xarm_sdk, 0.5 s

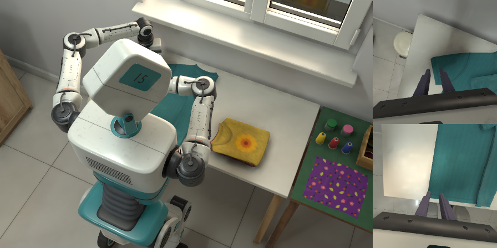R 281 134 43, 1 -1 -100, 1 -100 1, 29. L 568 219 41, -1 0 -100, 48 -88 0, 29. Base. Camera -466 -485 1541, 47 23 -85, 43 -90 -1
right.set_servo_cartesian([280.6, 134.2, 43.4, 179.5, -0.3, 0.4])
right.set_gripper_position(192)
left.set_servo_cartesian([567.5, 218.9, 40.6, -179.7, 0.3, 28.8])
left.set_gripper_position(196)
base.move(0.0, 0.0, 0.0)

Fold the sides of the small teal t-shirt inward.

right.set_servo_cartesian([280.9, 139.8, 28.4, 179.8, 0.2, 0.5])
left.set_servo_cartesian([579.6, 215.8, 29.5, -180.2, -0.1, 30.5])
